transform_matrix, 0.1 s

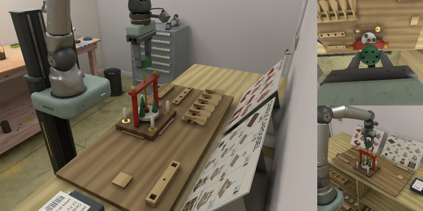R 484 -31 1132, 0 3 -100, 2 -100 -3, 56. Base. Camera 903 -687 1381, -42 77 -48, 88 48 -1
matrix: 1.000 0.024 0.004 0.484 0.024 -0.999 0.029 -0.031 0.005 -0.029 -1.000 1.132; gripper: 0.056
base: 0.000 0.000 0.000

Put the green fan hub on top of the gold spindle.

matrix: 1.000 0.022 0.003 0.480 0.022 -0.999 0.031 -0.025 0.004 -0.031 -0.999 1.119; gripper: 0.046
